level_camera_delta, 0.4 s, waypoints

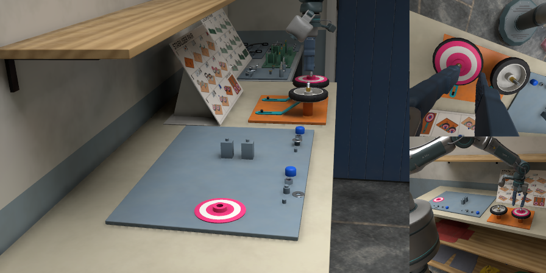R 332 395 1720, -4 99 -13, -22 -13 -97, 37. Base. Camera 536, -2 34 94, 100 5 0

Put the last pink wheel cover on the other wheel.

R438497358500500500501 B500500500
